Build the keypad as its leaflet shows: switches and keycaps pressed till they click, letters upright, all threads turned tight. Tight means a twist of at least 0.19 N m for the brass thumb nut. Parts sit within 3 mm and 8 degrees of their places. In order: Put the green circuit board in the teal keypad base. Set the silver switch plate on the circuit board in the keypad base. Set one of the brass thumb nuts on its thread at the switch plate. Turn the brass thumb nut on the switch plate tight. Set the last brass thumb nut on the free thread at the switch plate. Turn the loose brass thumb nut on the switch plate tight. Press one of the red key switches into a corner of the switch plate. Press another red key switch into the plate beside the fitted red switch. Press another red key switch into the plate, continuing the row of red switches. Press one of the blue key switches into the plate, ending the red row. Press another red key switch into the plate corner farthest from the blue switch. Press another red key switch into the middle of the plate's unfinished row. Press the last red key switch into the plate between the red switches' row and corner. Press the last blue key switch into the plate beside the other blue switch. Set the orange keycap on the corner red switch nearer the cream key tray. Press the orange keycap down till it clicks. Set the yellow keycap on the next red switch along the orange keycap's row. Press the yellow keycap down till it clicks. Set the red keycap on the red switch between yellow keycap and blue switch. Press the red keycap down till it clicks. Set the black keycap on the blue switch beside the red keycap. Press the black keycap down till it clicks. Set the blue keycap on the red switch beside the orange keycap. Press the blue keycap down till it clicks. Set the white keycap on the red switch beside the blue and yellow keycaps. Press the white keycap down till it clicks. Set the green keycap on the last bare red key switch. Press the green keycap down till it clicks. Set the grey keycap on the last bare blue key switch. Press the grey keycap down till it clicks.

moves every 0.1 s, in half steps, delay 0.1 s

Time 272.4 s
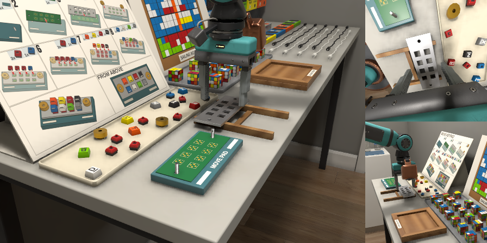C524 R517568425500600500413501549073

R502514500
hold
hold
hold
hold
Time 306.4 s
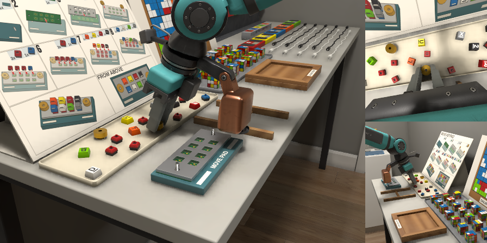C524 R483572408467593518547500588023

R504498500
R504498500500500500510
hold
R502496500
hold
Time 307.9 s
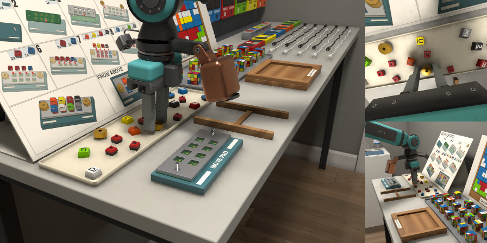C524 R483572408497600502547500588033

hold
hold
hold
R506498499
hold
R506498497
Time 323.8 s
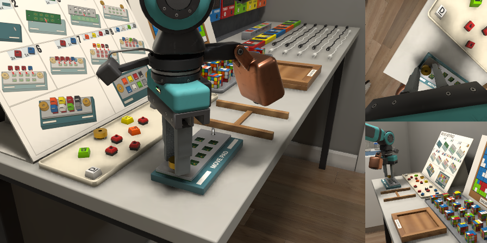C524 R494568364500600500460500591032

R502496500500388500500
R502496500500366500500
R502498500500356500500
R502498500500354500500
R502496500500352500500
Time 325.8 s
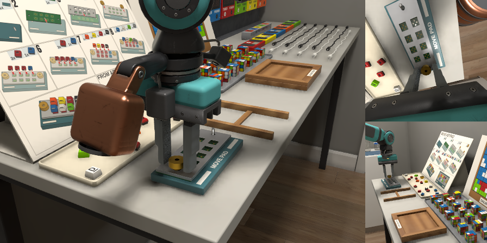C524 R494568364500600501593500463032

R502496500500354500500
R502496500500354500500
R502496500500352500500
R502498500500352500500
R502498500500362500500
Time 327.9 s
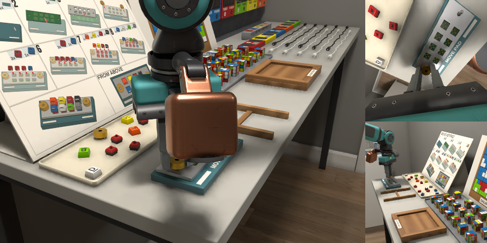C524 R494568364500600501600500504022

R502498500500650502500
R502498500500650502500
R502498500500650502500
R502498500500650502500
R502498500500650502500
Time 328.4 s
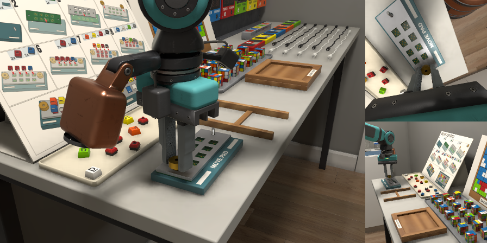C524 R494568364501600500555500416022

R502498500500650502500
R502498500500650502500
R502498500500648500500
R502498500502648500500
R502498500502650500500
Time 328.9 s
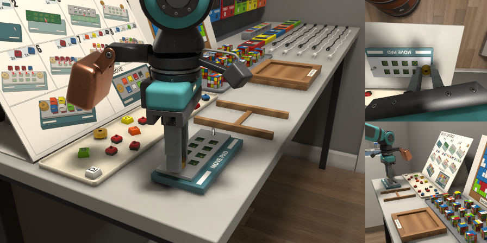C524 R494568364500600499456499410022

R502498500500650500500
R502498500500650500500
R502498500500650500500
R502498500500650500500
R502498500500650500500
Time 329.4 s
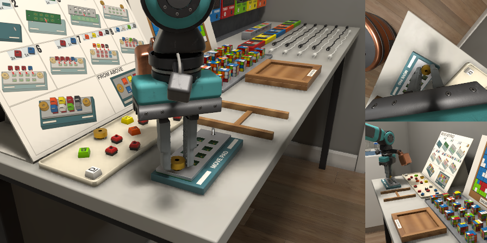C524 R494568364499600500400499492022

R502498500500650500500
R502498500500650500500
R502498500500640500500
R502498500500610500500
R502498500500576500500
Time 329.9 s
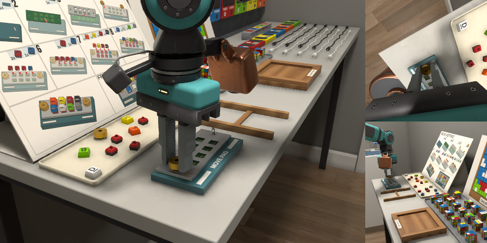C524 R494568364499600500440499580022

R502498500500542500500
hold
hold
hold
hold
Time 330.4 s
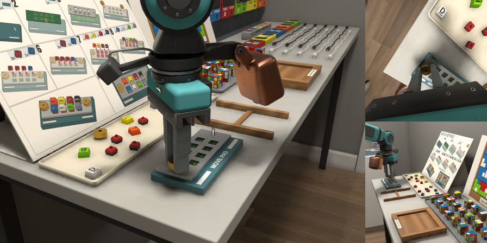C524 R494568364500600500462499592022

R502498500500500500510
hold
hold
R504496500500468500500
R504496500500424500500
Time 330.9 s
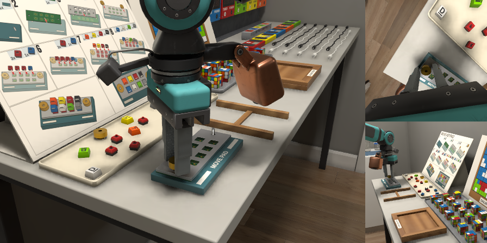C524 R494568364500600500461500592032

R504496500500384500500
R502496500500364500500
R502496500500356500500
R502496500500354500500
R502498500500354500500
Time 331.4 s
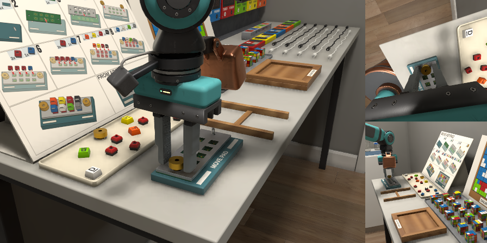C524 R494568364500600500407500536032

R502498500500354502500
R502498500500354502500
R502496500500352502500
R504496500500352500500
R504496500500352500500
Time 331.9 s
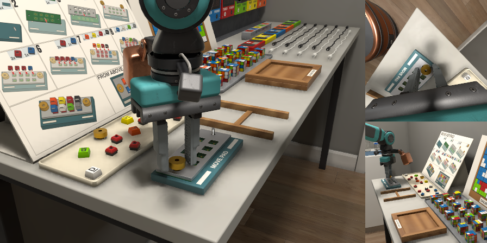C524 R494568364500600500420500440032

R502496500500354500500
R502496500500354502500
R502498500500354500500
R502498500498354500500
R502498500498352500500
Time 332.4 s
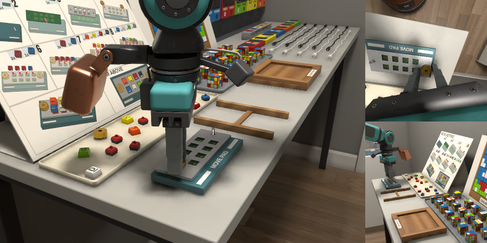C524 R494568364500600501509500400032

R502496500498352500500
R502496500500352500500
R502496500500354500500
R502498500500354500500
R502498500500354500500
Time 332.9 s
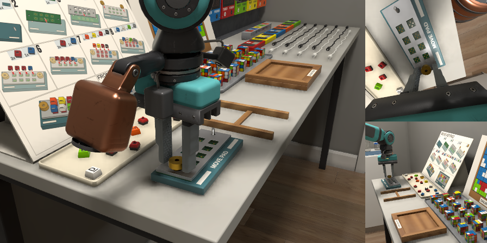C524 R494568364500600500589500455032

R502496500500352500500
R502496500500352500500
R502496500500352500500
R502498500500354498500
R504498500500366498500
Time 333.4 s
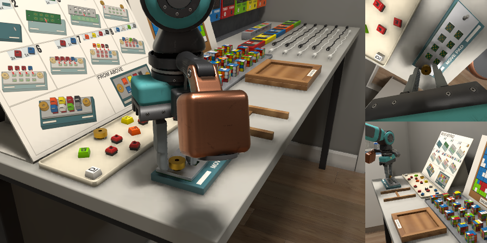C524 R494568364499600500585500553032

R502498498500392500500
R502496498500426500500
R502496500500458500500
R502496500502482500485
hold
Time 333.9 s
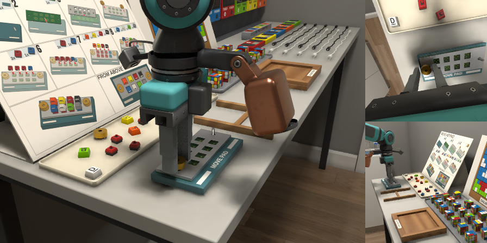C524 R494568364500600500540500592032

hold
R504498500500500500500
R504498500500518500500
R504498500500560500494
R504498500500602500500
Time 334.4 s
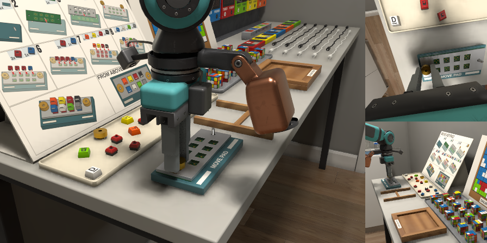C524 R494568364500600500547500588022

R504498500500632500500
R504498500500644500500
R502498500500648500500
R502498500500650500500
R502498500500650500500
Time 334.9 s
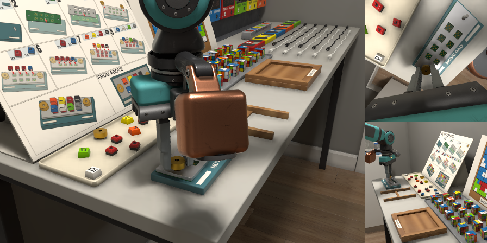C524 R494568364500600500599500513022

R502498498500650500500
R502498498500650502500
R502498498500650502500
R502498498500650502500
R502498500500650502500
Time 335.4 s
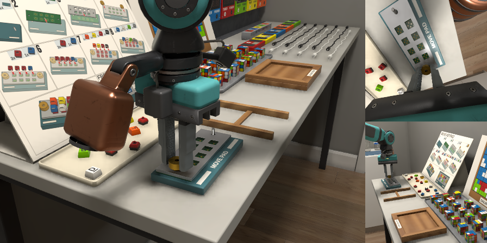C524 R494568364501600500562499421022

R502498500500650502500
R502498500500650502500
R502498500500650500500
R502498500500650500500
R502498500502650500500
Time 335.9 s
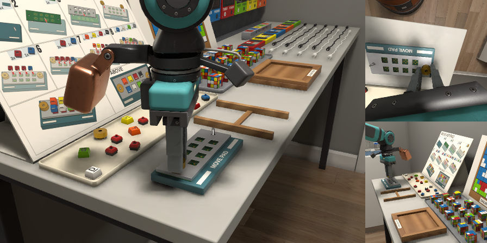C524 R494568364500600499464499407022

R502498500502648500500
R502498500500648500500
R502498500500650500500
R502498500500650500500
R502498500500650500500
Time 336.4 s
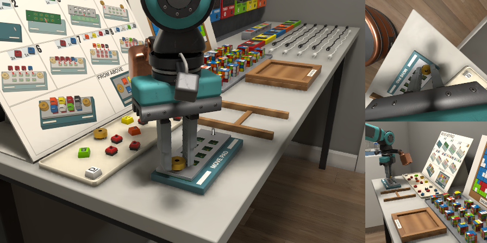C524 R494568364499600500401499483022

R502498500500650500500
R502498500500650500500
R502498500500650500500
R502498500500638500500
R502498500500608500500
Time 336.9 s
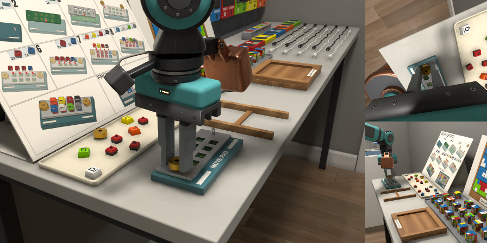C524 R494568364499600500434499575022

R502498500500572500500
R504498500500540500500
hold
hold
hold
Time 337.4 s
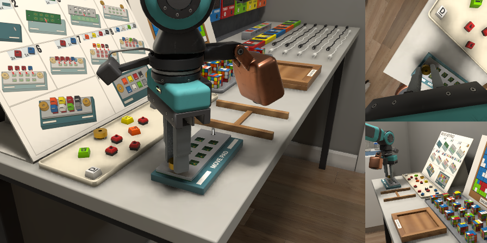C524 R494568364499600500462499593022

hold
R504498500500500500510
hold
hold
R502496500
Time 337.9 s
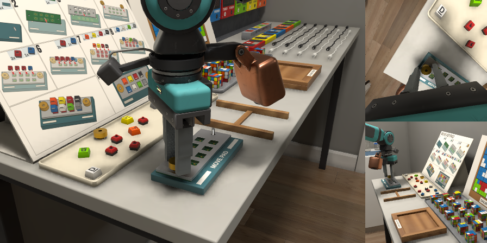C524 R494568364500600500462499593032

R502496500500496500500
R502496500500462500500
R502496500500418500500
R502496500500382500500
R502498500500364500500
R502498500500356500500
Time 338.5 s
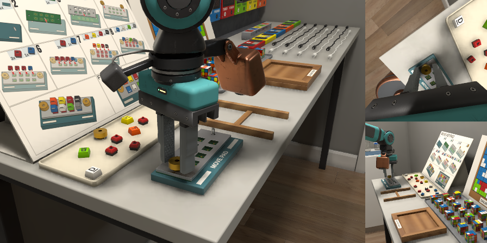C524 R494568364500600500421500561032

R502498500500354500500
R502496500500352500500
R502496500500354502500
R502496500500354502500
R502496500500354502500
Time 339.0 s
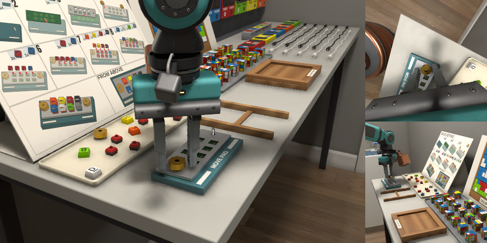C524 R494568364500600500406500465032

R502496500500352500500
R502498500500352500500
R502498500500352500500
R504498500500354502500
R504496500498354500500
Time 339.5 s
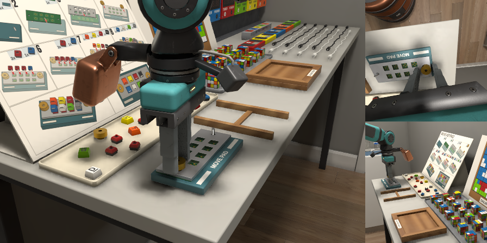C524 R494568364500600500481500402032

R504496500498354500500
R502496500500352500500
R502496500500352500500
R502496500500352500500
R502498500500354500500
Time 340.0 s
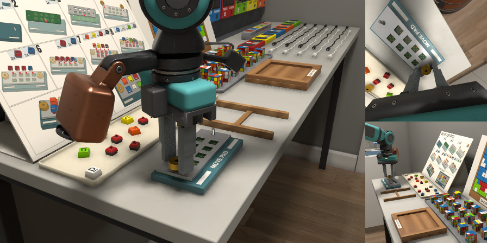C524 R494568364500600501573500432032

R502498500498354500500
R502498500500354500500
R502496500500352500500
R502496500500352500500
R502496500500352498500
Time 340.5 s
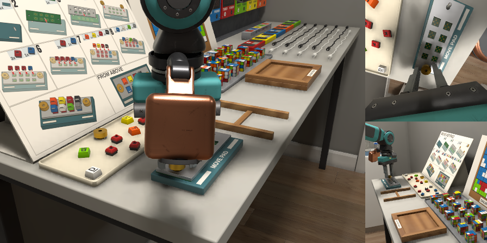C524 R494568364499600500596500526032

R502498500500354498500
R502498500500368500500
R502498500500396500500
R502496500500430500500
R502496498502462500500
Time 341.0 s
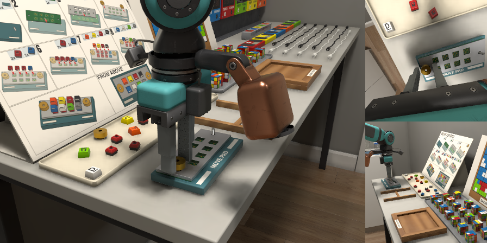C524 R494568364500600500545500589032

R502496498502482500485
hold
hold
hold
R502498500500522500500
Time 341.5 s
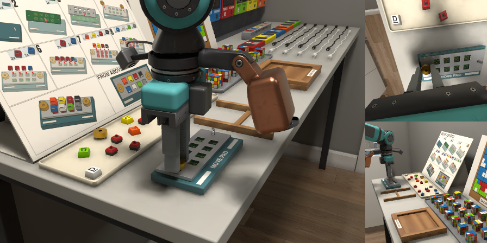C524 R494568364500600501538500593022

R502498500500566500494
R502498500500606500500
R502498500500634500500
R502498500500644500500
R502498500500648500500
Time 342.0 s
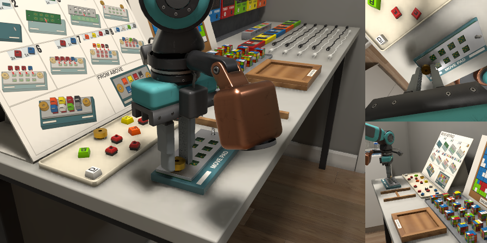C524 R494568364500600501587499549022

R502498500500648502500
R502498500500650502500
R502498500500650502500
R502498500500650502500
R502498500500650502500
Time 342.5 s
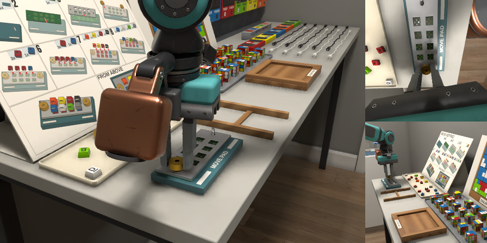C524 R494568364501600500587499451022

R502498500500650502500
R502498500500650502500
R502498500500648502500
R502498500502648500500
R502498500502650500500
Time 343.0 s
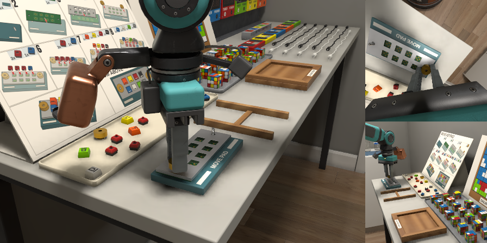C524 R494568364500600499503499400022

R502498500502650500500
R502498500502650500500
R502498500502650500500
R502498500502650500500
R502498500500650500500
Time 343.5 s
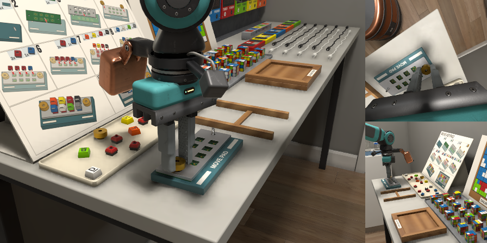C524 R494568364500600499415499447022

R502498500500650500500
R502498500500650500500
R502498500500650500500
R502498500500650500500
R502498500500652500500
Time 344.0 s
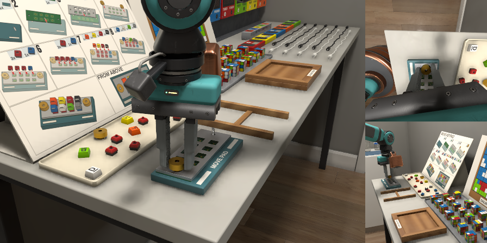C524 R494568364499600500411499545025

R502498500500638498500
R502498500500606498500
R502496500500570500504
R502496500500540500500
hold
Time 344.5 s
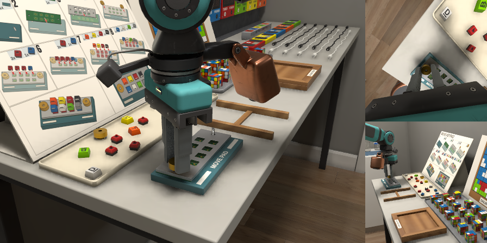C524 R494568364500600501459499591024

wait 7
R504496502
hold
hold
R504496502500500500510
R504496502500500500509
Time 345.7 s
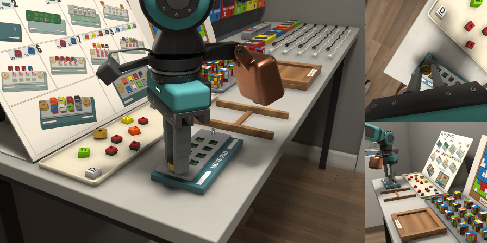C524 R494568364500600500462500592024

hold
hold
R502494498
R502486498
R498474502
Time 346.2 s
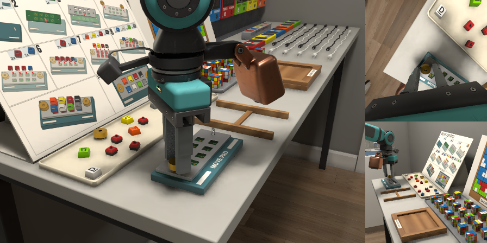C524 R494568364500600500462500593033

R493462509
R478456524
R458462544
R436474566
R413490586
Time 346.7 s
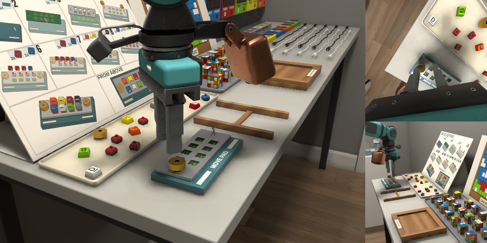C524 R490561369500600500462500592033

R400502599
R393510606
R395514606
R402516599
R415516586
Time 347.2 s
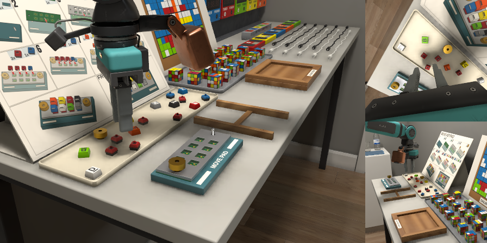C524 R470563388500600500462500592033

R438512566
R460508544
R480502524
hold
hold
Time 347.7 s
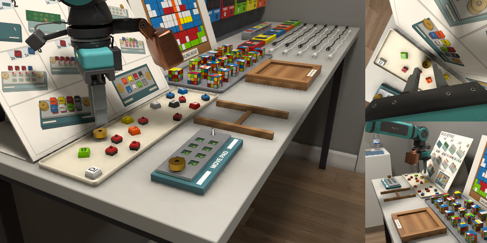C524 R459565399500600500462500592033

hold
hold
R502512498
R502524498
R502534498
R502532500
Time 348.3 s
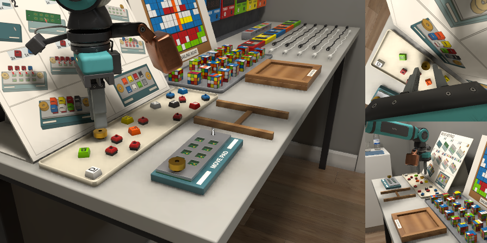C524 R459568399500600500462500592033

R502524500
R502514500
R502506500
hold
hold
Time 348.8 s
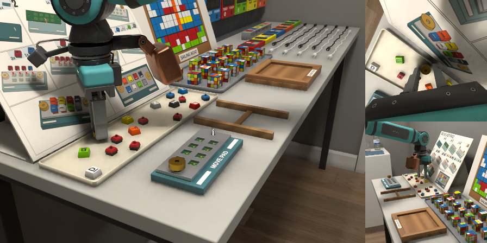C524 R459572399500600500462500592033

hold
R502496500500500500486
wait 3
R504496500500500500495
R504488500
R504478500500498500500
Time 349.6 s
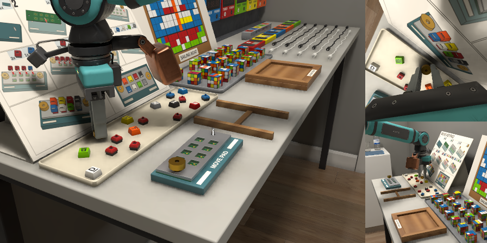C524 R459572399500600500462500592024

R506458499500492500500
R508442499500482500500
R516436497500462502500
R526442496500442500500
R534458495500422500500
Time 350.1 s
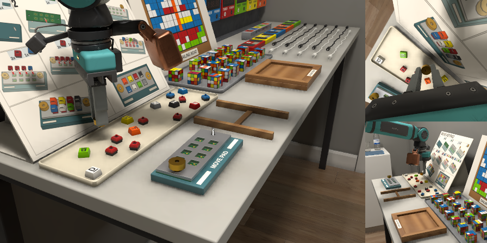C524 R460564399500600500451500587024

R540474496500408500500
R544488496500400500500
R544492496500398500500
R546494494500396500500
R544496494500396500500
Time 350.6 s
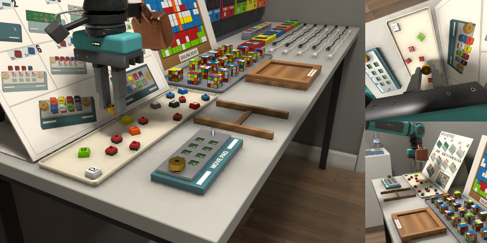C524 R467560398500600500408500540024

R546498494500396502500
R546496496500396502500
R546496496500396502500
R544496496500394500500
R544496496500394500500
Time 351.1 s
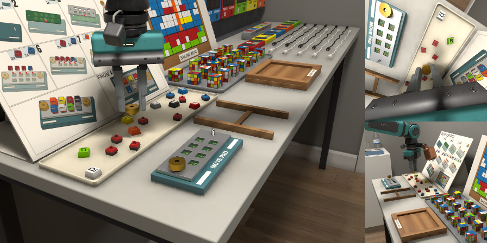C524 R476560397500600500405500469024

R544496496500394500500
R546496496500396500500
R546496494500396500500
R546498494500396500500
R544496494500394500500
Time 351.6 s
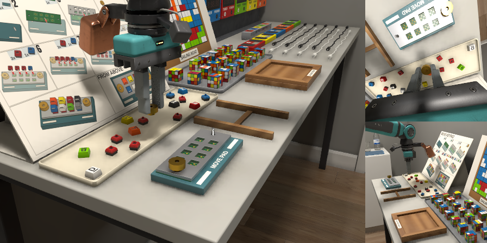C524 R484560396500600500449500414024

R544498496498394500500
R544498496498394500500
R546500496498396500500
R546502496500396500500
R546502496500396500500
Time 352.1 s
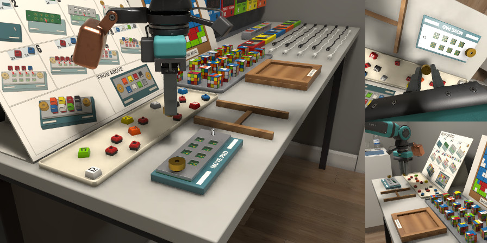C524 R493560395500600500520500402024

R546502496500396500500
R544502494500394500500
R544504494500394500500
R544504494500394500500
R544504496500396500500
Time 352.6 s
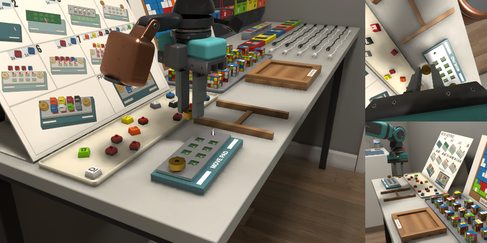C524 R501561394500600500580500440024

R542504496500402500500
R540502496500410500500
R532502497500428498500
R524500498500448498500
R514500499500470498500
